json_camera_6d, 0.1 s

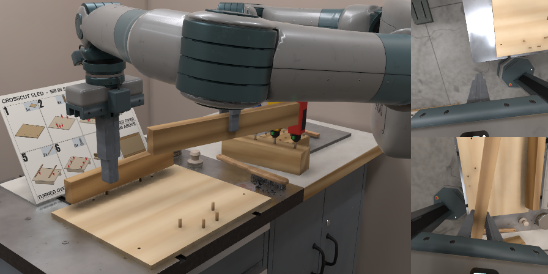R 58 -31 1327, -1 95 32, -55 -27 79, 30. L -167 66 938, -1 95 32, 66 -23 71, 0. Base. Camera 624, 1 -95 -32
{"right": {"position": [0.058, -0.031, 1.327], "rotation": [-0.834, 0.170, -0.525, -0.552, -0.274, 0.787], "gripper": 0.030}, "left": {"position": [-0.167, 0.066, 0.938], "rotation": [-0.751, -0.219, 0.623, 0.660, -0.233, 0.714], "gripper": 0.000}, "base": [0.000, 0.000, 0.000]}

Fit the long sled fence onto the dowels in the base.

{"right": {"position": [0.041, 0.022, 1.302], "rotation": [-0.777, 0.197, -0.598, -0.630, -0.256, 0.734], "gripper": 0.000}, "left": {"position": [-0.167, 0.066, 0.938], "rotation": [-0.751, -0.219, 0.623, 0.660, -0.233, 0.714], "gripper": 0.000}, "base": [0.000, 0.000, 0.000]}
